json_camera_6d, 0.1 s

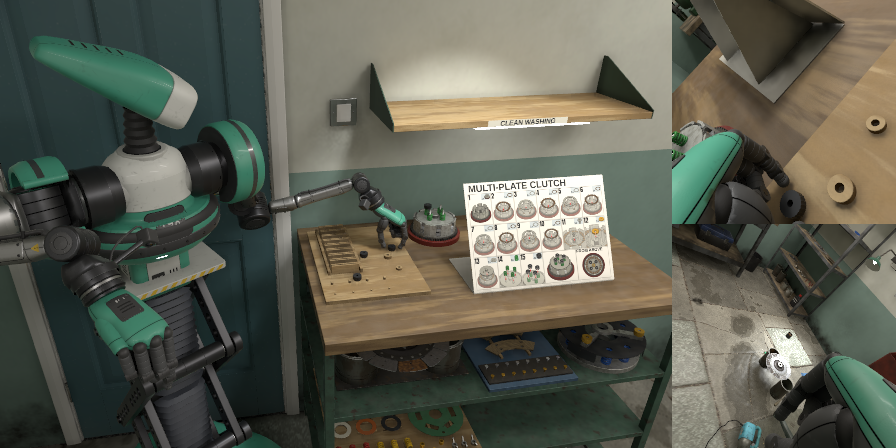R -251 218 740, 10 93 36, 80 14 -58, 5, tips 15 32 125, 16 61 126, 7 43 74, -10 40 66, -21 39 59. L 174 64 1608, -1 90 44, -99 -6 10, 21, tips 15 -22 124, 15 -72 125, 7 -43 74, -10 -40 66, -22 -39 59. Base. Camera 801, 0 -90 -44
{"right": {"position": [-0.251, 0.218, 0.740], "rotation": [0.591, -0.350, 0.726, 0.800, 0.138, -0.585], "gripper": 0.005, "thumb": [0.015, 0.032, 0.125], "index": [0.016, 0.061, 0.126], "middle": [0.007, 0.043, 0.074], "ring": [-0.010, 0.040, 0.066], "little": [-0.021, 0.039, 0.059]}, "left": {"position": [0.174, 0.064, 1.608], "rotation": [-0.111, 0.441, -0.891, -0.994, -0.055, 0.097], "gripper": 0.021, "thumb": [0.015, -0.022, 0.124], "index": [0.015, -0.072, 0.125], "middle": [0.007, -0.043, 0.074], "ring": [-0.010, -0.040, 0.066], "little": [-0.022, -0.039, 0.059]}, "base": [0.000, 0.000, 0.000]}

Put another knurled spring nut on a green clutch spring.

{"right": {"position": [-0.251, 0.218, 0.740], "rotation": [0.591, -0.351, 0.726, 0.800, 0.138, -0.585], "gripper": 0.005, "thumb": [0.015, 0.033, 0.125], "index": [0.016, 0.061, 0.126], "middle": [0.006, 0.043, 0.074], "ring": [-0.010, 0.040, 0.066], "little": [-0.021, 0.039, 0.059]}, "left": {"position": [0.173, 0.066, 1.609], "rotation": [-0.111, 0.442, -0.890, -0.994, -0.055, 0.097], "gripper": 0.021, "thumb": [0.015, -0.021, 0.124], "index": [0.015, -0.072, 0.125], "middle": [0.006, -0.044, 0.073], "ring": [-0.010, -0.040, 0.066], "little": [-0.021, -0.039, 0.059]}, "base": [0.000, 0.000, 0.000]}
